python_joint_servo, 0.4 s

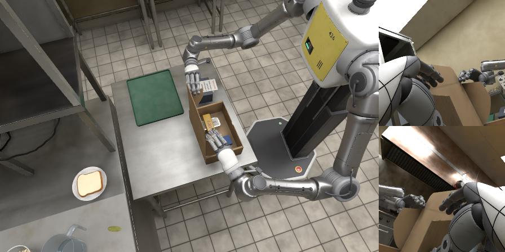R joints 24 21 -10 92 114 -64 -62, 606 -37 231, 3 87 -50, 17 48 86, 78, tips 11 6 135, 25 99 137, 7 101 136, -11 106 132. L joints 9 40 -1 100 131 -57 -69, 572 225 231, 25 -83 -49, -29 43 -86, 93, tips 10 3 134, 25 -106 135, 6 -106 135, -11 -106 131. Torso joints 882. Base. Camera 717 644 1190, -4 -47 -88, -98 17 -5
right.servo_j([0.420, 0.369, -0.168, 1.614, 1.987, -1.115, -1.084])
right.gripper.move(0.078)
right.move_thumb(0.011, 0.006, 0.135)
right.move_index(0.025, 0.099, 0.137)
right.move_middle(0.007, 0.101, 0.136)
right.move_ring(-0.011, 0.106, 0.132)
left.servo_j([0.162, 0.705, -0.022, 1.738, 2.281, -0.999, -1.202])
left.gripper.move(0.093)
left.move_thumb(0.010, 0.003, 0.134)
left.move_index(0.025, -0.106, 0.135)
left.move_middle(0.006, -0.106, 0.135)
left.move_ring(-0.011, -0.106, 0.131)
torso.move(0.882)
base.move(0.000, 0.000, 0.000)

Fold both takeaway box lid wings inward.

right.servo_j([0.274, 0.231, -0.097, 1.665, 2.021, -0.964, -1.158])
right.gripper.move(0.087)
right.move_thumb(0.010, 0.000, 0.134)
right.move_index(0.025, 0.103, 0.135)
right.move_middle(0.007, 0.104, 0.136)
right.move_ring(-0.012, 0.106, 0.132)
left.servo_j([0.050, 0.541, 0.041, 1.779, 2.340, -0.853, -1.288])
left.gripper.move(0.092)
left.move_middle(0.006, -0.105, 0.135)
left.move_ring(-0.012, -0.105, 0.132)
